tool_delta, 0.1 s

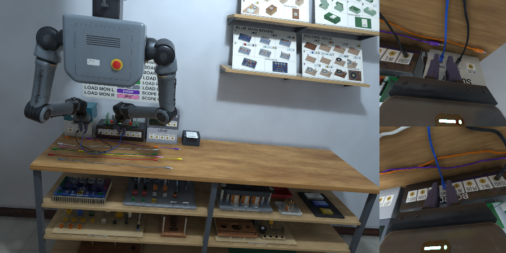R -374 676 1724, -2 91 42, -100 -1 -3, 20. L -619 675 1708, -4 90 42, -100 -1 -9, 20. Base. Camera 1549, 4 32 95, 99 -11 0

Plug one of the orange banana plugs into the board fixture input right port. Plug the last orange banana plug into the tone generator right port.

R510493481507501513500 L508503483494500487500 B500500500
